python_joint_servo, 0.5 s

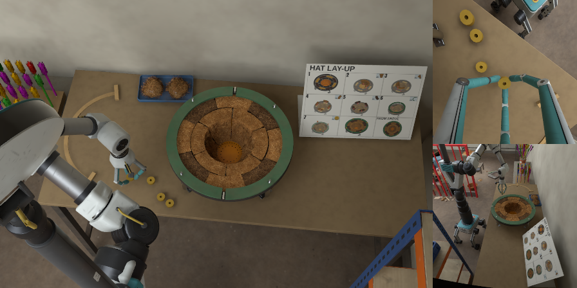R joints 128 8 126 124 -102 -40 -131, 238 -479 49, 0 1 -100, 96 27 0, 23, tips 0 -18 199, 15 9 199, -16 10 199. Torso joints 309. Base. Camera -336 156 1748, 17 -44 -88, -95 -31 -2
arm.servo_j([2.230, 0.141, 2.203, 2.172, -1.787, -0.698, -2.288])
arm.gripper.move(0.023)
arm.move_thumb(0.000, -0.018, 0.199)
arm.move_index(0.015, 0.009, 0.199)
arm.move_middle(-0.016, 0.010, 0.199)
torso.move(0.309)
base.move(0.000, 0.000, 0.000)

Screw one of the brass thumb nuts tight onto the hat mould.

arm.servo_j([2.361, 0.265, 1.923, 1.979, -2.139, -0.878, -2.455])
arm.gripper.move(0.009)
arm.move_thumb(0.000, -0.009, 0.196)
arm.move_index(0.002, 0.000, 0.194)
arm.move_middle(-0.003, 0.002, 0.195)
